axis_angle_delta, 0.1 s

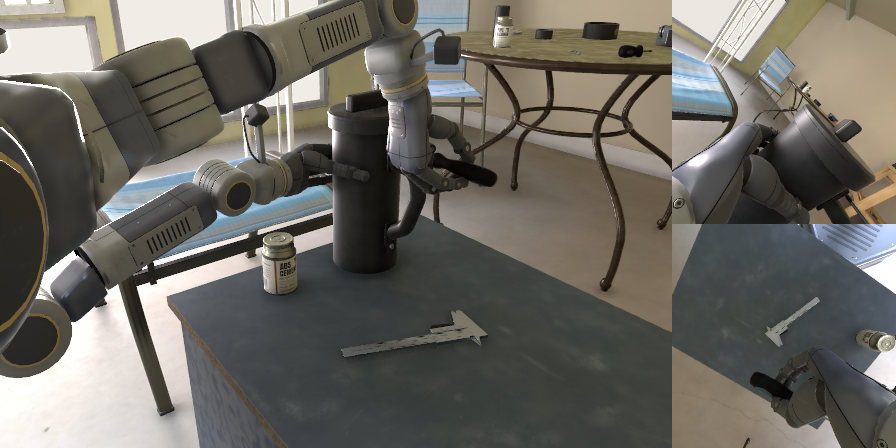R 694 -43 223, 81 -25 -53, -53 5 -84, 16, tips 16 31 124, 24 62 126, 7 61 125, -10 43 56, -22 42 51. L 694 162 180, 82 -56 -13, -56 -83 0, 96, tips 15 12 123, 21 -110 123, 4 -108 125, -12 -107 122, -27 -98 106. Camera 95 -446 467, 61 67 -42, 74 -68 0

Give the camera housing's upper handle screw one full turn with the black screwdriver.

right position: -0.1 0.4 0.1; rotation: 0.08 0.99 0.06 8.8; gripper: 0.0; thumb: 0.3 3.8 -1.8; index: -0.3 -2.2 -1.0; middle: -0.2 -1.9 -1.0; ring: 0.0 -0.1 0.0; little: 0.1 0.0 0.0
left position: 0.0 -0.4 0.0; rotation: -0.09 0.06 -0.99 0.5; gripper: 9.1; thumb: -0.1 -1.1 0.3; index: 0.0 0.8 0.3; middle: 0.1 0.8 0.1; ring: 0.0 0.4 0.1; little: 0.0 -0.1 0.0
